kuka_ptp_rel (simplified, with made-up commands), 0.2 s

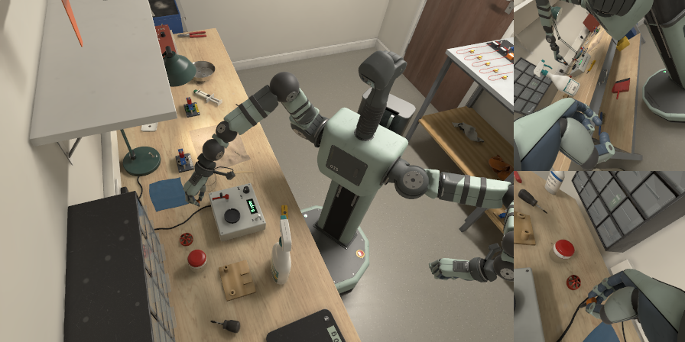R joints 154 1 -21 102 -15 -15 -2, 560 -314 142, 0 0 -100, 99 -10 0, 4, tips 12 31 104, 21 48 106, 5 46 105, -9 36 48. L joints 57 116 140 111 84 -54 -149, 249 430 115, -1 0 -100, -34 94 0, 6, tips 14 -26 90, 15 -53 92, 5 -36 63, -9 -34 56. Torso joints 667. Base. Camera 924 238 1115, -48 -39 -79, -65 76 2

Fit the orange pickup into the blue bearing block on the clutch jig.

R: PTP_REL {A1 2.35, A2 2.28, A3 -4.40, A4 3.23, A5 0.83, A6 1.08, A7 -1.22}
R: GRIP(0.0)
L: PTP_REL {A1 -0.03, A2 0.01, A3 -0.03, A4 -0.06, A5 0.00, A6 -0.01, A7 -0.08}
L: GRIP(5.8)
